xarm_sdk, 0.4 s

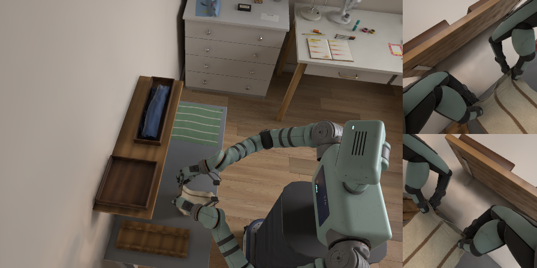R 625 -77 916, 44 28 -85, 86 14 49, 0, tips 14 27 104, 18 37 104, 5 38 105. L 628 12 917, 44 -30 -85, -85 17 -50, 0, tips 13 -24 104, 18 -37 104, 3 -36 105. Base. Camera 517 456 2111, 3 -55 -83, -99 -11 4
right.set_servo_cartesian([625.5, -76.5, 915.8, 149.9, -10.4, 105.0])
right.set_gripper_position(0)
right.move_thumb(13.9, 26.7, 104.4)
right.move_index(18.3, 37.2, 103.8)
right.move_middle(5.5, 38.0, 105.5)
left.set_servo_cartesian([628.2, 12.3, 917.1, -149.5, -10.4, -107.3])
left.set_gripper_position(0)
left.move_thumb(13.3, -24.4, 104.2)
left.move_index(17.5, -37.3, 103.6)
left.move_middle(3.4, -36.0, 104.6)
base.move(0.0, 0.0, 0.0)

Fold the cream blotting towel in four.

right.set_servo_cartesian([607.5, -76.4, 930.6, 152.1, -10.1, 104.6])
right.move_thumb(14.1, 43.1, 99.0)
right.move_index(15.6, 28.5, 99.0)
right.move_middle(4.4, 32.2, 102.3)
left.set_servo_cartesian([609.1, 12.6, 932.7, -151.9, -10.3, -106.8])
left.move_thumb(13.2, -31.7, 102.4)
left.move_index(16.4, -32.0, 101.5)
left.move_middle(3.6, -34.5, 103.6)
base.move(-0.2, 0.0, 0.0)
